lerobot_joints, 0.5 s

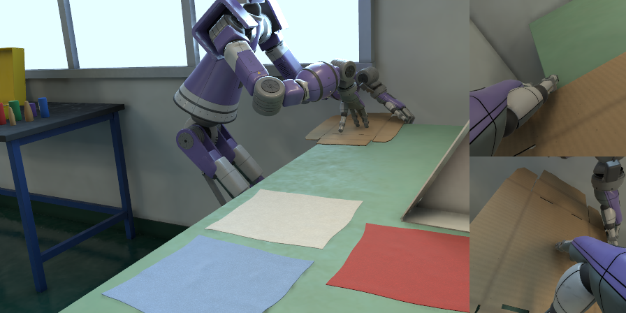R joints 68 36 -52 107 61 -79 -18, 451 -79 816, -6 -20 -98, 31 93 -21, 96, tips 15 -7 124, 25 134 107, 1 152 103, -12 133 109. L joints 52 14 -21 90 17 -70 20, 585 114 772, -1 -14 -99, -100 7 0, 0, tips 65 -96 80, 23 -80 105, 5 -84 111, -14 -79 106. Torso joints 410. Base. Camera 755 -1840 1228, -37 89 -27, 93 37 -8
{"right_j1.pos": 68.5, "right_j2.pos": 35.6, "right_j3.pos": -52.3, "right_j4.pos": 106.8, "right_j5.pos": 60.9, "right_j6.pos": -79.5, "right_j7.pos": -17.7, "right_grip.pos": 100, "right_thumb_x.pos": 15.2, "right_thumb_y.pos": -6.6, "right_thumb_z.pos": 124.4, "right_index_x.pos": 24.9, "right_index_y.pos": 134.1, "right_index_z.pos": 107.2, "right_middle_x.pos": 1.1, "right_middle_y.pos": 151.8, "right_middle_z.pos": 102.7, "right_ring_x.pos": -11.8, "right_ring_y.pos": 132.6, "right_ring_z.pos": 108.8, "left_j1.pos": 51.5, "left_j2.pos": 13.8, "left_j3.pos": -21.1, "left_j4.pos": 90.2, "left_j5.pos": 16.7, "left_j6.pos": -69.9, "left_j7.pos": 20.3, "left_grip.pos": 0, "left_thumb_x.pos": 64.5, "left_thumb_y.pos": -95.6, "left_thumb_z.pos": 79.7, "left_index_x.pos": 22.8, "left_index_y.pos": -80.2, "left_index_z.pos": 104.5, "left_middle_x.pos": 4.8, "left_middle_y.pos": -83.9, "left_middle_z.pos": 110.9, "left_ring_x.pos": -13.6, "left_ring_y.pos": -78.6, "left_ring_z.pos": 106.1, "t1.pos": 409.9, "forward.pos": 0.0, "left.pos": 0.0, "turn_left.pos": 0.0}

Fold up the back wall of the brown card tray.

{"right_j1.pos": 68.7, "right_j2.pos": 35.2, "right_j3.pos": -53.0, "right_j4.pos": 106.1, "right_j5.pos": 60.8, "right_j6.pos": -80.3, "right_j7.pos": -17.7, "right_grip.pos": 100, "right_thumb_x.pos": 15.2, "right_thumb_y.pos": -6.5, "right_thumb_z.pos": 124.4, "right_index_x.pos": 24.5, "right_index_y.pos": 136.3, "right_index_z.pos": 105.1, "right_middle_x.pos": 10.8, "right_middle_y.pos": 146.3, "right_middle_z.pos": 109.6, "right_ring_x.pos": -22.3, "right_ring_y.pos": 126.6, "right_ring_z.pos": 113.2, "left_j1.pos": 52.1, "left_j2.pos": 13.8, "left_j3.pos": -21.0, "left_j4.pos": 90.6, "left_j5.pos": 17.0, "left_j6.pos": -70.9, "left_j7.pos": 20.3, "left_grip.pos": 0, "left_thumb_x.pos": 64.5, "left_thumb_y.pos": -95.6, "left_thumb_z.pos": 79.7, "left_index_x.pos": 22.7, "left_index_y.pos": -80.9, "left_index_z.pos": 105.4, "left_middle_x.pos": 4.8, "left_middle_y.pos": -84.4, "left_middle_z.pos": 111.5, "left_ring_x.pos": -13.6, "left_ring_y.pos": -78.8, "left_ring_z.pos": 106.4, "t1.pos": 409.8, "forward.pos": 0.0, "left.pos": 0.0, "turn_left.pos": 0.0}
